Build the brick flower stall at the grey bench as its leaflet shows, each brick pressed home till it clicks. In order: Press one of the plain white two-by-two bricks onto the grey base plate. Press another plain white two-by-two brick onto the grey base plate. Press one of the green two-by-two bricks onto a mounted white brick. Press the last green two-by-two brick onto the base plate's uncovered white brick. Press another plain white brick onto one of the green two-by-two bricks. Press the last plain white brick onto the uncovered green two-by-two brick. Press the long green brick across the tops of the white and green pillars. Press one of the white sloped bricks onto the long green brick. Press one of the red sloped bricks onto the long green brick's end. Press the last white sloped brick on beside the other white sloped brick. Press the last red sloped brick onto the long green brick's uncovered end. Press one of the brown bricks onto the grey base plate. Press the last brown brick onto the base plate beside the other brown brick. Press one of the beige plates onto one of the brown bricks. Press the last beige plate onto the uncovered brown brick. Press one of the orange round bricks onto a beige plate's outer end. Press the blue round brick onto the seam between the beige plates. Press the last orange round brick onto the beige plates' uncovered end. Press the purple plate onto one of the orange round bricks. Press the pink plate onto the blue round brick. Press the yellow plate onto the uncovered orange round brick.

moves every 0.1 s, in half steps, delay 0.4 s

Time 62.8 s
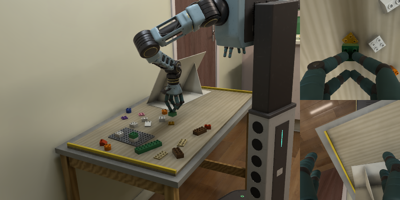C519 R615609742500600500421500439112t519434631i519566631m481566631r481434631e691541732 L518658657500600500427500568005t518511631i519490631m481495629r481507629e491563601

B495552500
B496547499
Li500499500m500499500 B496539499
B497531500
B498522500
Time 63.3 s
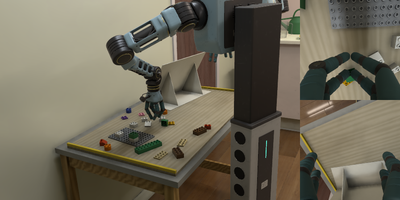C519 R590609718501600500421500439112t519434631i519566631m481566631r481434631e667541708 L493658634500600501427500568001t518509631i519492631m481492631r481509631e466563578

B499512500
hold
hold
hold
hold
